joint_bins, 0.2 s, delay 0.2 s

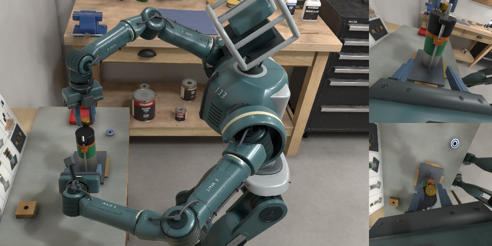R joints 117 0 -117 60 -53 84 112, 530 12 188, 0 0 -100, -88 -48 0, 34. L joints 66 46 -77 76 -33 60 -88, 531 120 78, 0 -94 -34, -100 0 0, 80. Torso joints 367. Base. Camera 356 1043 988, -11 -78 -61, -99 8 7

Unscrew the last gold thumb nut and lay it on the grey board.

133 126 118 129 138 123 201 49 128 128 128 128 128 128 128 186 128 128 128 128
